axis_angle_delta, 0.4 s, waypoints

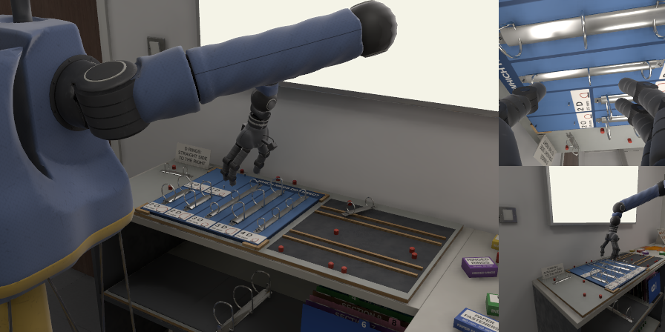R 684 -126 900, 3 30 -95, -98 19 3, 95, tips 0 -60 177, 15 58 178, -15 58 178. Base. Camera -735 -1113 1599, 77 52 -36, 56 -83 -1

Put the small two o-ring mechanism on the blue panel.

position: 6.3 -13.7 0.0; rotation: -0.03 0.27 -0.96 7.7; gripper: 9.6; thumb: 0.0 0.0 0.0; index: 0.0 0.1 0.0; middle: 0.0 0.0 0.0
base: 0.0 0.0 0.0
